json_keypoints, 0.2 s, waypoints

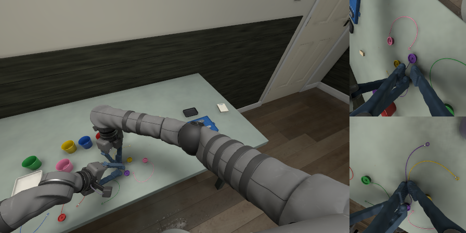R 460 188 18, -21 7 -97, 79 -57 -21, 0. L 414 170 33, 49 -42 -76, -53 55 -64, 12. Camera 99 -14 648, 68 -12 -72, -17 -98 0
{"right": {"points": [485.2, 180.2, 135.0, 451.7, 193.9, 20.2, 467.5, 182.4, 15.9]}, "left": {"points": [355.3, 221.2, 124.9, 405.4, 179.3, 23.0, 422.4, 161.7, 43.6]}}

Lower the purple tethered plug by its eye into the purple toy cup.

{"right": {"points": [479.6, 179.5, 156.8, 450.1, 194.7, 41.1, 466.5, 183.7, 37.2]}, "left": {"points": [343.8, 237.5, 131.5, 387.7, 201.2, 22.7, 415.6, 172.5, 56.0]}}
